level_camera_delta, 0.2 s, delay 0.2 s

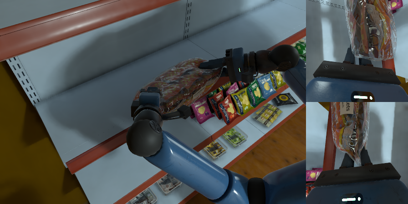R 164 473 577, -89 39 25, -37 -92 10, 23. L -7 472 466, 7 37 93, -2 93 -37, 18. Camera 1047, -1 73 68, 100 1 0

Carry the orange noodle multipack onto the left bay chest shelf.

R420500555500500502497 L421502558501500500498
